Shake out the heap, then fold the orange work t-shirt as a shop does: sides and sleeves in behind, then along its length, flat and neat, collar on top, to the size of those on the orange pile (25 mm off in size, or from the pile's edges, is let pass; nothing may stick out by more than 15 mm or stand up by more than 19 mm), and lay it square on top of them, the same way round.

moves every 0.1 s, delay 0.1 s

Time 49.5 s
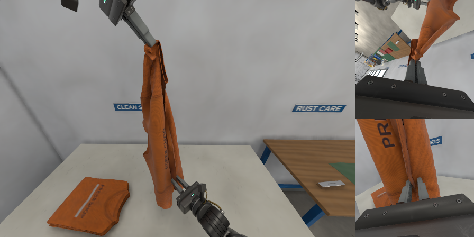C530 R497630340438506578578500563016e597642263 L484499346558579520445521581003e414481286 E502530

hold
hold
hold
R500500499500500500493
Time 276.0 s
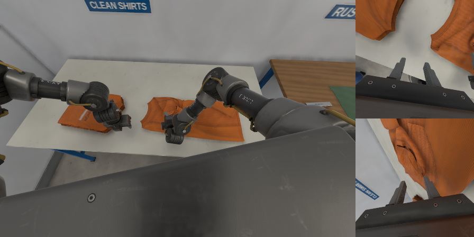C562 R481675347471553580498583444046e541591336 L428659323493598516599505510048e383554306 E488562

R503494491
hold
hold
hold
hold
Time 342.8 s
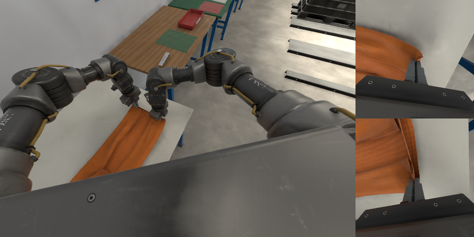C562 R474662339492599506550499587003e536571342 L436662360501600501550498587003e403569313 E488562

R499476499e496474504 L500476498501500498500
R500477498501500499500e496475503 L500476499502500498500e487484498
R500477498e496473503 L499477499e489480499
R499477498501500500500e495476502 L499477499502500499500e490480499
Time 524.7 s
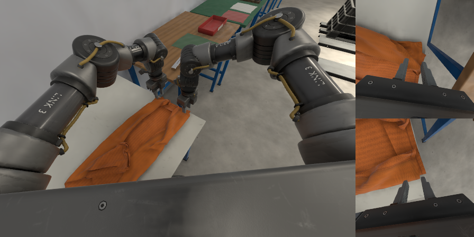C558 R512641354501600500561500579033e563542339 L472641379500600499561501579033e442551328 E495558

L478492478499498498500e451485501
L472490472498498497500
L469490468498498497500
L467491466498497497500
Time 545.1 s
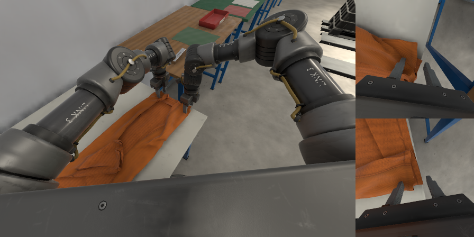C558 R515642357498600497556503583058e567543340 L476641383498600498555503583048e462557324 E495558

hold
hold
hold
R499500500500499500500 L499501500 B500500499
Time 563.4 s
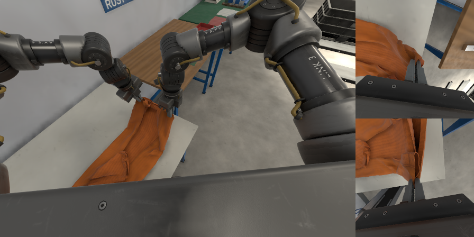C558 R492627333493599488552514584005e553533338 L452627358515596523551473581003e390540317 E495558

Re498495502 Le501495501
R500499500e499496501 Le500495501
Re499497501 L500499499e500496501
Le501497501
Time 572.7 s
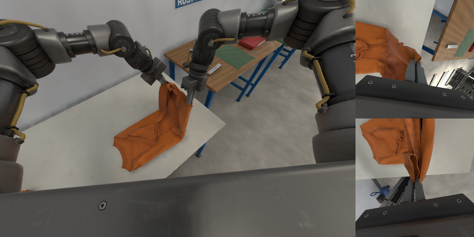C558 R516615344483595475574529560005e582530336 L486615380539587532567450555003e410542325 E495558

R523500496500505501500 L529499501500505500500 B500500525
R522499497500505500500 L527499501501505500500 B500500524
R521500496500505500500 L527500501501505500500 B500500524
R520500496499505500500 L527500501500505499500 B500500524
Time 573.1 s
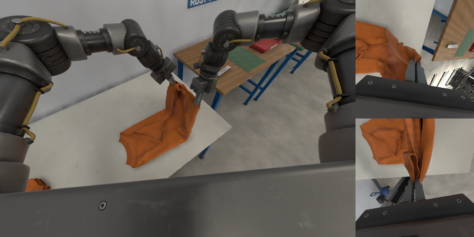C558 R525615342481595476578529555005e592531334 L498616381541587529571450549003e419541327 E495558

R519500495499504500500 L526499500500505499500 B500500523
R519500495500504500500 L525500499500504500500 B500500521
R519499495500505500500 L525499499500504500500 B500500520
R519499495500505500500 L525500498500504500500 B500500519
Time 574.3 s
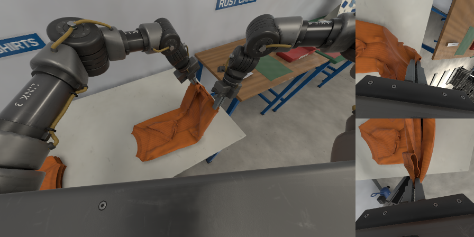C558 R544615337477595479586529541005e613533324 L524615379545586521578450537003e444543328 E495558

R508500497500502500500 L511499498501502500500 B500500507
R507499497500502500500 L509500498501502500500 B500500506
R506499497500502500500 L508499499500502500500 B500500504
R505500498 L507500499
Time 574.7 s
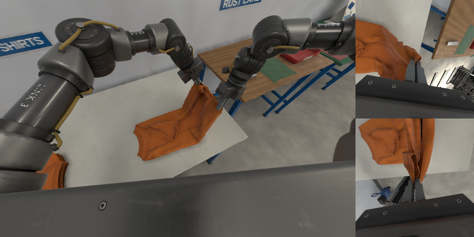C558 R548615335477595480587529539005e617533322 L529615379546586520579450535003e448543327 E495558

R504500498500501500500 L506499499500501500500 B500500501
R503500498 L504500499
L503499499
R501500499499501500500 L502500499
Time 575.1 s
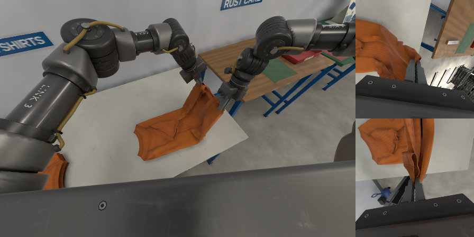C558 R549615335477595481588529538005e618533321 L530615378546587520580450534003e450543327 E495558

hold
hold
hold
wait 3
R497498499 L497498498
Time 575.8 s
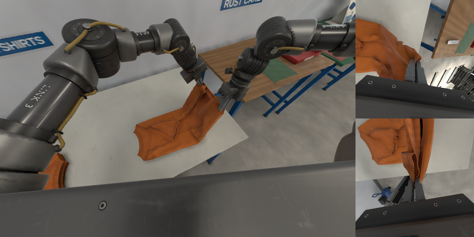C558 R549616335477595480588529537005e618533321 L531616378546587520580450534003e450543327 E495558

R493496497499500501500 L493496497
R488494495498499501500 L488494496500500499500
R484494494497499502500 L484494494
R481493493496499502500 L480494492501500498500
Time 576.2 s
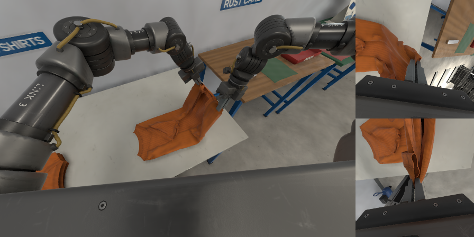C558 R545614333476594478587531537005e616533323 L526614377546586520579449534003e444542328 E495558

R479494492496499502500 L479494491
R478495491496499503500 L479495491
R477496490496499503500 L478497491500500499500
R478498491 L478499491
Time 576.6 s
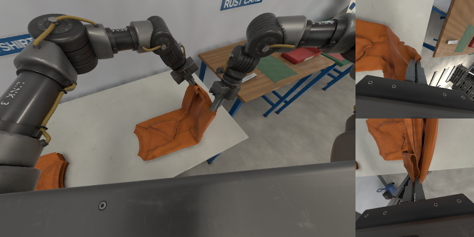C558 R536612330473592472586536537005e611533326 L518612373548585521578448533003e432541328 E495558

R478501491498500502500 L478501491
R477503491498500502500 L477503491
R477505490498500502500 L477505490499500501500
R478507490 L478507490499500502500
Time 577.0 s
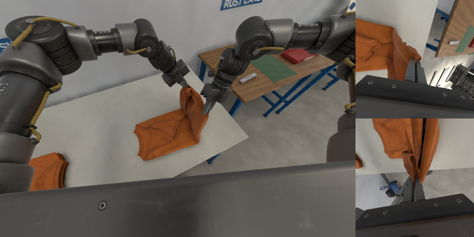C558 R527613326471591470585539536005e605536329 L509613369548585521578448534003e421542327 E495558

R478508490499499502500e484506508 L478508491
R478508491e484505508 L479508491499500502500
R479509492 L479508491
R479510491500501500500 L479510491499500502500
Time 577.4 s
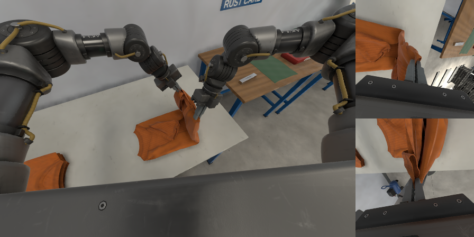C558 R518617323470590469584540536005e598538333 L500616365546587520580450534003e414543326 E495558

R480510492501501500500 L479511492
R480511492502501499500 L480511492499500502500e485501496
R481511492 L481512492
R483511492502500500500 L483511493499500502500
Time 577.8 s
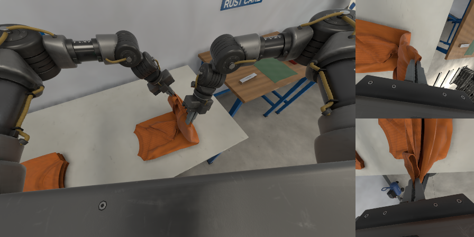C558 R510621319471591471585539536005e590542336 L492621362543588519581453535003e407544324 E495558

R485510493 L485511493
R489508495501501500500 L489508495
R493506497 L493506497500500501500
R496503498 L497503499
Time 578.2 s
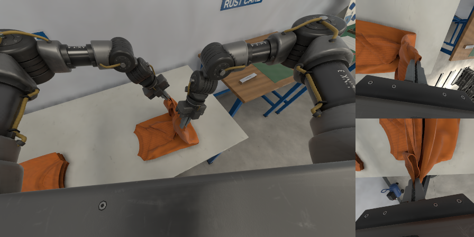C558 R505625317471592472585538536005e585545337 L487625360542589518582454535003e404546323 E495558

R499501499 L499501499
hold
hold
hold
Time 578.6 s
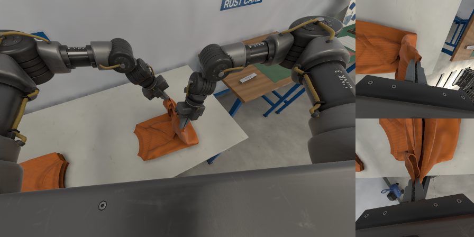C558 R505625317471592472585538536005e585545337 L486625360542589518582455535003e404546323 E495558

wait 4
L501499500 B500500501
R501500500 L502499500500501500500 B500500502
L502500500 B500500505
R502500500500501500500 L503500500 B500500508
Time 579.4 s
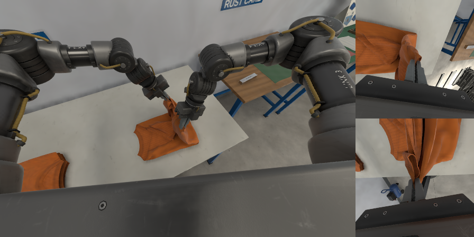C558 R505625317471592472585538536005e585545337 L487625360542589518582455535003e404546323 E495558

R503499499 L504500501 B500500511
R504499499500501500500 L506500501500501500500 B500500513
R506500499500502500500 L508500500500502500500 B500500515
R508500499500502500500 L511500500500503500500 B500500516
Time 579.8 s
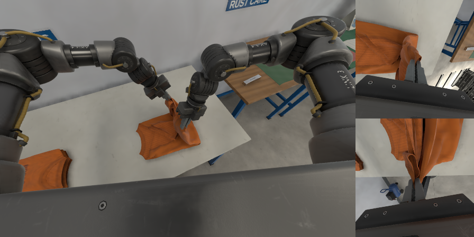C558 R507625317471592473586538535005e587545337 L490625360542589517583455533003e407546324 E495558

R510500499500503500500 L514499501500503500500 B500500518
R510500499500503500500 L516499501500503499500 B500500520
R511500499500503500500 L516500501500503499500 B500500522
R511499499500504500500 L517500501500503500500 B500500523
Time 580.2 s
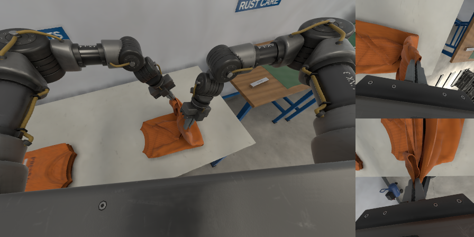C558 R511625317470592475587537531005e591545336 L495625361543589515584454530003e411547325 E495558

R513499498500504500500 L519500500501504500500 B500500524
R514500497500504500500 L521499500501504500500 B500500525
R515500498500504500500e516498494 L522500499500504500500 B500500525
R515500497500505500500e519497494 L523500499500505500500 B500500525
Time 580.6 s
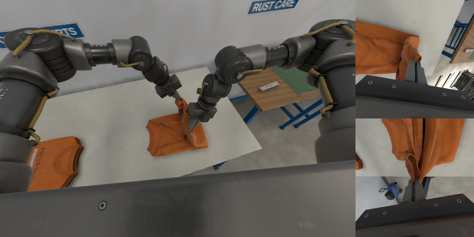C558 R516625316468592477589537526005e598545334 L504625361544589513586455525003e419547327 E495558

R516500497500505500500 L523500499500505500500e523497503 B500500524
R516500496499505500500 L523499499500505500500 B500500524
R516499497499505501500 L524499498500505500500 B500500524
R515500496500504501500 L522500498500504500500 B500500523
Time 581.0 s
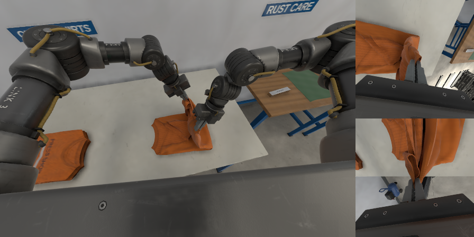C558 R523625315467592478591538519005e606545330 L514625360544589509587455518003e429546328 E495558

R514500496500504500500 L522500498500504499500 B500500521
R514500496500504500500 L521499497501504499500 B500500519
R513500496500504500500 L519499497500504500500 B500500517
R512500496500504500500 L518499497500504500500 B500500516
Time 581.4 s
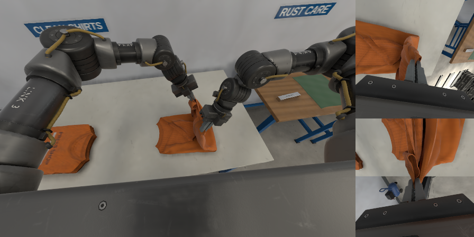C558 R529625313465592481592538514005e613546327 L522625359545589507588454513003e437547328 E495558

R511500496500504500500 L517500497500503500500 B500500514
R510499496500503500500 L515500497500503500500 B500500511
R508499497500502500500 L513500497500503500500 B500500509
R507500497500502500500 L511500498 B500500506
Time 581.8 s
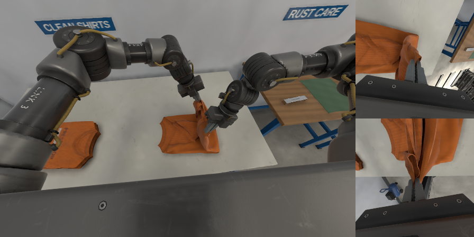C558 R533625312465592482592537510005e617546324 L528625358545589504589455509003e443547328 E495558

R505500498500502500500 L509500498500502500500 B500500504
R505500498500502500500 L507499499
R504500499 L505499499
R503500498 L504500498501501499500
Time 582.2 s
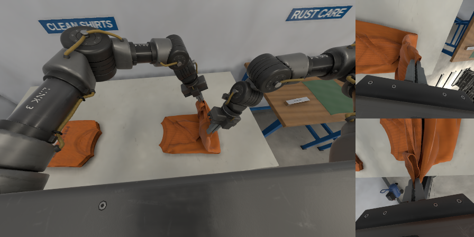C558 R535625311464592483593537507005e619546322 L532625358545589503589455507003e447547328 E495558

L503500499
hold
hold
hold
hold
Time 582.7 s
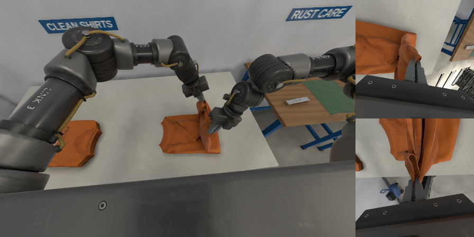C558 R536625311464592483593537507005e620546322 L532625357546589504589454506003e447547328 E495558

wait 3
R497501500 L497501500
R494503499501500499500 L494503500
R489505499501501498500 L489505499500500501500
R485507500502501497500 L486507499
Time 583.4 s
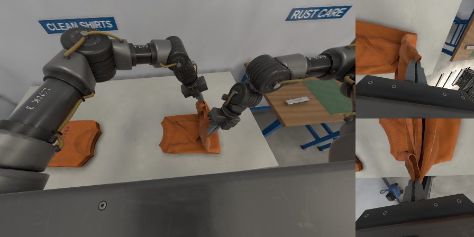C558 R533626311466593484593536507005e616546324 L530626357545589504589455506003e445548328 E495558

R482509500502501496500 L482509500500500502500
R480510499503501496500 L481511500
R480511499503501496500 L481512499499500502500
R481512499502501496500 L481512499499500502500
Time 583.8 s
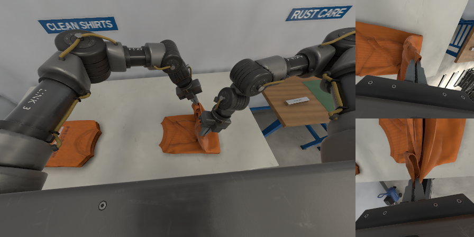C558 R526630310471595488595530507005e603548331 L523631357543590503590457507003e440549328 E495558

R481513499502501496500 L482512499
R481513499503501496500 L482512499500501502500
R481513500503501496500 L482513499
R482512499502501496500 L482513499500500501500
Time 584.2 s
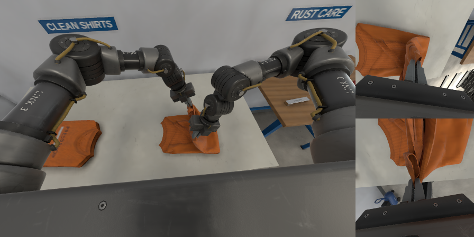C558 R518636310476597491597524507005e589551337 L516636357541591503591459506003e435552328 E495558

R483513499502501496500 L483514499500499501500
R483514499503500495500 L483515500500500501500
R483515499503500495500e462504505 L483516499500500501500
R483516499502500495500 L484516499500500501500
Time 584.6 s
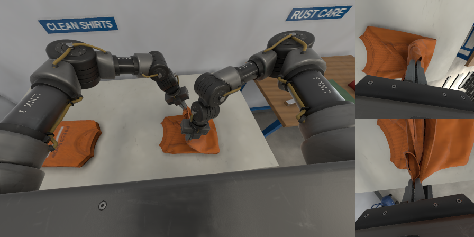C558 R511642310483598495598518507005e574554339 L508642357540592503592460506003e430555328 E495558

R483516499502501496500 L484515499500500501500
R484516499503501496500 L485516500500500501500
R485516499503500495500 L486517499500500501500
R485516499502500495500 L486517499500500501500
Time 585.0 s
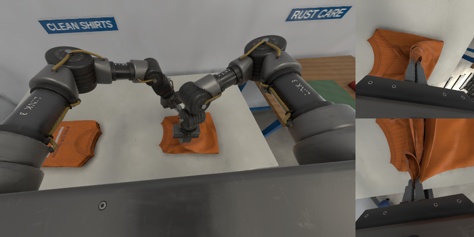C558 R504649310489599498599511507005e561558339 L502649356538592502592462506003e426559327 E495558

R485517499502500495500 L485516499500500501500
R486517500502500494500 L486517499500500501500
R486517499502500493500 L487517500500500502500
R487517499502500493500 L487517500
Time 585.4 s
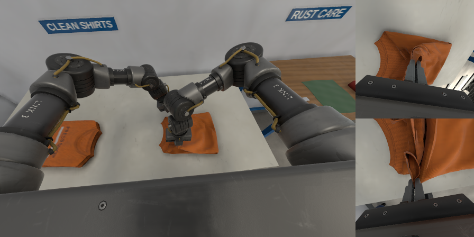C558 R498656309497600500600503507005e548562337 L497656356537593502593463506003e423563327 E495558

R487517499503500493500 L488518500
R487518499502500493500 L488519499500500501500
R487519499502500492500 L489518499500500502500
R488518500502500492500 L489518499
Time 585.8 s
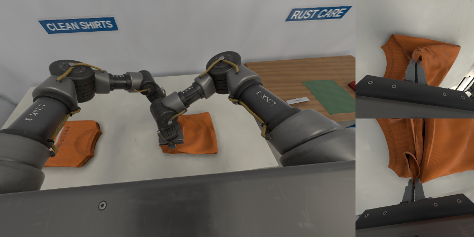C558 R493664309508600503599492507005e535567333 L492664356535594502593465506003e422568326 E495558

R489519500502500492500 L489519500e498508498
R489518500502500493500 L489518500
R490517499501500493500 L491517500
R492514499501500494500 L492515499
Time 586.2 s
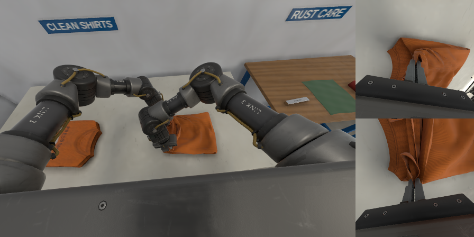C558 R488671309518598505598481507004e523572327 L488671356535594502594465506003e421571325 E495558

R494511499501500495500 L494512499
R496508499500500497500 L495508499
R498504500500500498500 L498504500
hold
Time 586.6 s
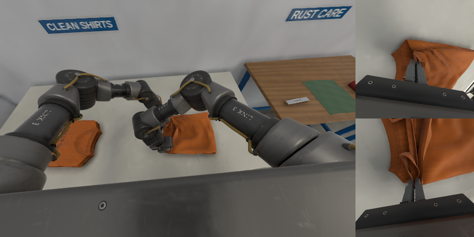C558 R487675309524597505597476507004e517575323 L486675356535594502594465506003e420574324 E495558

R500500500
hold
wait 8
R502496500500500501500 L502496500
R505491500500500502500 L505492500
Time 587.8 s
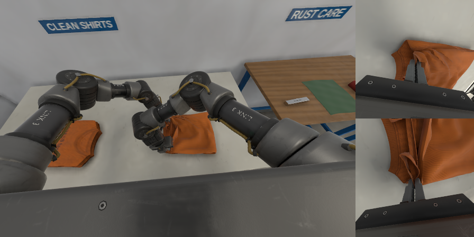C558 R487675309524597505597476507004e518575323 L486675356535594502594465506003e420574324 E495558

R509486500499500504500 L508485500
R512482500499500506500 L511481500500500499500
R515477501498500507500e529481519 L515477501
R517475501498501507500e530473519 L517475501500500499500
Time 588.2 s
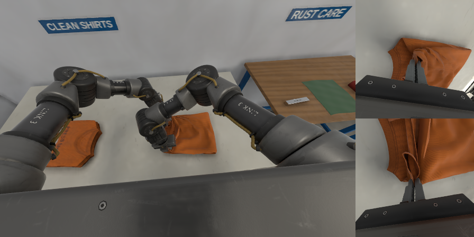C558 R490669309517598505598483507004e527569330 L489669356535593502593464506003e421569325 E495558

R518474501498501507500e530467518 L518473500500499498500
R519475500497500507500e534473516 L519474501
R520475500497500507500e540478515 L520475501500500497500
R521475501496500507500e541481512 L521475501500501497500
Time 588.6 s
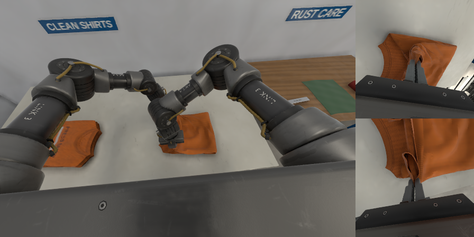C558 R498658309506600501600493507004e541558336 L497658356538593503592462507003e424563327 E495558

R522476501496500507500 L521476501500500497500
R522476501496500507500 L522476501500500497500
R522477501496500506500 L522476501500500497500
R522477501496500506500 L522477501500500497500
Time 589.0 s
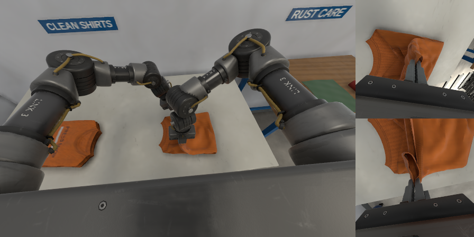C558 R507648310497600497600504507004e558551339 L505648357542591503591458506003e427559328 E495558

R523477501496500507500 L522477501501500497500
R524478501496499507500e554494497 L524478501501500496500
R525479501496499506500 L524479501500500496500
R525480501496500506500 L525479502500500496500
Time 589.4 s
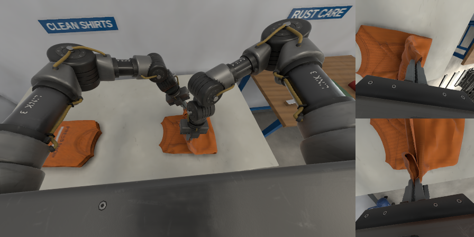C558 R516638310488599491599513507004e579547339 L515639357546589503589454506003e432555328 E495558

R524480501496500505500 L525479501501500495500
R525480501496499505500 L525479501501500494500
R526480501496499505500 L526480501500500494500
R526480501496499505500 L527480501500500494500
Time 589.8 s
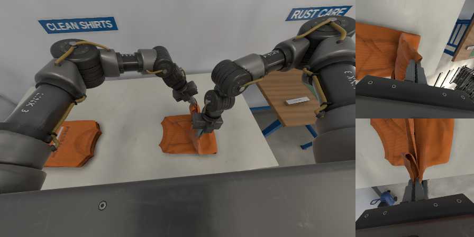C558 R527630311480597486598521507004e599543333 L525630358552586504585448506003e436553328 E495558

R527481501496499505500 L528481501501500495500e515493500
R528482501496499504500 L528482501501500495500e515494499
R528484500495499504500 L528483501501500494500e515496500
R528485500495499504500 L528485501500500494500
